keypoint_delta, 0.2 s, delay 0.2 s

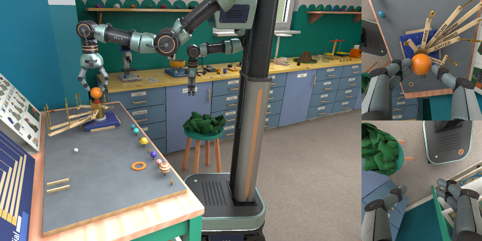R 70 431 1473, 0 100 3, -10 3 -99, 60, tips 0 -39 146, 12 38 146, -12 38 146. L -364 296 1050, 0 100 0, -97 0 -24, 40, tips 0 29 145, 12 -28 146, -12 -28 146. Base. Camera 477, 0 39 92, 100 -1 0

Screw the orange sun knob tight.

R500500500500500504499500495t500500500i500501500m500501500 L500500500501500483498500516t500501500i500500500m500500500 B500500500
